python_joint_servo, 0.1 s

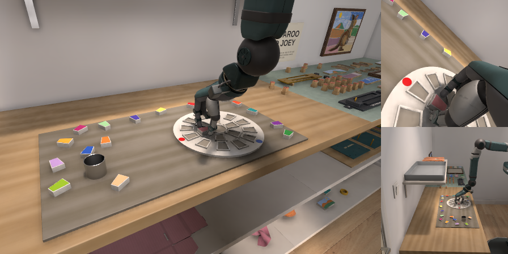R joints -3 72 106 -36 3, 561 42 32, 2 3 -100, 100 2 2, 16, tips 15 25 124, 16 69 125, 6 43 73. Torso joints 859. Base. Camera 134 352 318, 74 -46 -48, -51 -86 4
arm.servo_j([-0.051, 1.263, 1.846, -0.637, 0.044])
arm.gripper.move(0.016)
arm.move_thumb(0.015, 0.025, 0.124)
arm.move_index(0.016, 0.069, 0.125)
arm.move_middle(0.006, 0.043, 0.073)
torso.move(0.859)
base.move(0.000, 0.000, 0.000)

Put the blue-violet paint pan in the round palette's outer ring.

arm.servo_j([-0.050, 1.252, 1.855, -0.635, 0.044])
arm.gripper.move(0.017)
arm.move_index(0.016, 0.068, 0.125)
arm.move_middle(0.006, 0.044, 0.074)
